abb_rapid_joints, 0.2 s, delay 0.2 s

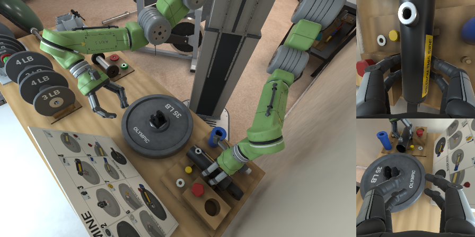R joints 51 8 34 57 113 -152 55, 463 -397 155, 34 68 -65, 89 -45 -1, 39, tips 18 -28 146, 18 27 146, -18 27 146, -18 -27 146. L joints -18 21 10 63 43 -96 9, 576 -26 34, 13 -29 -95, -77 57 -28, 53, tips 18 34 146, 18 -35 146, -18 -34 146, -18 34 146. Torso joints 798. Base. Camera 772 -169 653, -54 -3 -84, -16 98 7
T_ROB_R: MoveAbsJ [51.3,8.3,33.5,57.4,112.9,-152.3,54.9], vmax, fine, tool0;
T_ROB_R: g_MoveTo 38.6;
T_ROB_R: Set_thumb [18.3,-27.7,146.1];
T_ROB_R: Set_index [18.4,26.9,146.3];
T_ROB_R: Set_middle [-18.4,27.0,146.2];
T_ROB_R: Set_ring [-18.4,-27.3,146.2];
T_ROB_L: MoveAbsJ [-17.9,20.7,9.8,62.7,43.2,-96.5,8.7], vmax, fine, tool0;
T_ROB_L: g_MoveTo 53.0;
T_ROB_L: Set_thumb [18.4,34.4,146.1];
T_ROB_L: Set_index [18.4,-34.6,146.1];
T_ROB_L: Set_middle [-18.4,-33.7,146.0];
T_ROB_L: Set_ring [-18.4,34.0,146.2];
Set_torso [798.2];
Set_base [0.0,0.0,0.0];

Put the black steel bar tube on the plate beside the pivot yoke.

T_ROB_R: MoveAbsJ [51.9,13.9,31.1,52.7,113.3,-152.3,52.5], vmax, fine, tool0;
T_ROB_R: g_MoveTo 39.7;
T_ROB_R: Set_thumb [18.3,-27.6,146.0];
T_ROB_R: Set_index [18.4,27.7,146.4];
T_ROB_R: Set_middle [-18.4,27.9,146.3];
T_ROB_R: Set_ring [-18.4,-28.2,146.4];
T_ROB_L: MoveAbsJ [-18.8,17.4,16.6,68.5,48.1,-107.9,17.0], vmax, fine, tool0;
T_ROB_L: g_MoveTo 38.0;
T_ROB_L: Set_thumb [18.4,4.3,136.3];
T_ROB_L: Set_index [18.4,8.5,128.5];
T_ROB_L: Set_middle [-18.4,8.4,128.5];
T_ROB_L: Set_ring [-18.4,-8.1,129.5];
Set_base [0.0,0.3,0.0];
